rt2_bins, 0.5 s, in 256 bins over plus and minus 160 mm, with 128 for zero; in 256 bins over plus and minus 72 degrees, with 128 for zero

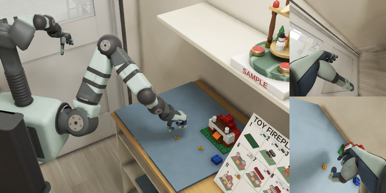R 252 -537 70, 1 -1 -100, 70 -72 1, 15, tips 14 20 90, 14 59 91, 5 37 62, -8 34 55. L 516 59 234, 0 0 -100, -100 0 0, 81, tips 13 10 103, 18 -89 104, 3 -89 105, -11 -90 102. Base. Camera -806 -761 1063, 75 25 -61, 28 -96 -5

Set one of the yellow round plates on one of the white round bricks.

0 127 131 105 127 128 128 207 128 128 128 128 128 128 128 128 128 128 128 128 128 128 128 128 128 128 0 128 128 128 128 128 128 128 128 128 128 128 128 128 128 128
